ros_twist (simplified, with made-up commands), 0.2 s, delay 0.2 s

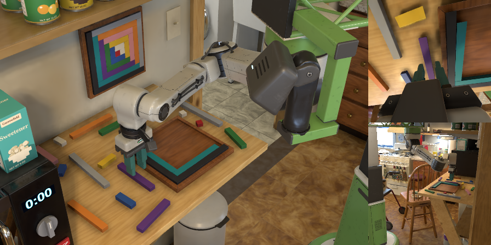R 650 -213 1038, 0 0 -100, -89 -45 0, 30. Base. Camera 848 752 1921, -27 -76 -60, -94 33 0

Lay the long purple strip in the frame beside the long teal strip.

twist: {linear: {x: 0.003, y: 0.000, z: -0.026}, angular: {x: 0.00, y: 0.00, z: 0.00}}
gripper: {position: 0.030}
cmd_vel: {linear: {x: 0.000, y: 0.000}, angular: {z: 0.00}}
